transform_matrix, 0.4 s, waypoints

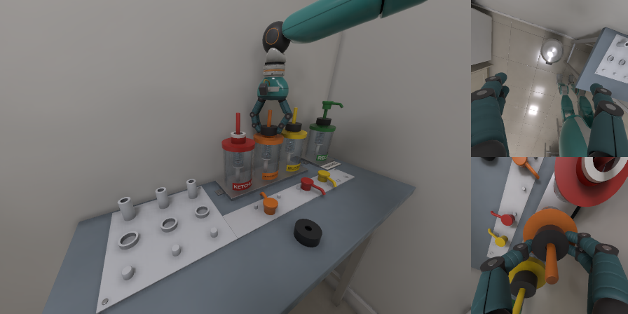R 451 -491 177, -1 -1 -100, 95 30 -1, 44, tips 0 -31 145, 12 31 146, -12 30 146. L 490 290 369, 0 0 -100, 0 -100 0, 126, tips 0 75 145, 12 -74 147, -12 -74 147. Base. Head -45 24. Camera 174 -65 297, 65 -64 -41, -70 -71 0
right matrix: -0.300 0.954 -0.007 0.451 0.954 0.300 -0.007 -0.491 -0.005 -0.009 -1.000 0.177; gripper: 0.044; thumb: 0.000 -0.031 0.145; index: 0.012 0.031 0.146; middle: -0.012 0.030 0.146
left matrix: 1.000 0.000 0.000 0.490 0.000 -1.000 0.001 0.290 0.000 -0.001 -1.000 0.369; gripper: 0.126; thumb: 0.000 0.075 0.145; index: 0.012 -0.074 0.147; middle: -0.012 -0.074 0.147
base: 0.000 0.000 0.000
head: -0.779 0.418

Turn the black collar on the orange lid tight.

right matrix: 0.565 0.825 -0.008 0.449 0.825 -0.565 -0.011 -0.490 -0.013 0.000 -1.000 0.176; gripper: 0.029; thumb: 0.000 0.001 0.132; index: 0.012 0.004 0.138; middle: -0.012 0.003 0.138
head: -0.777 0.419
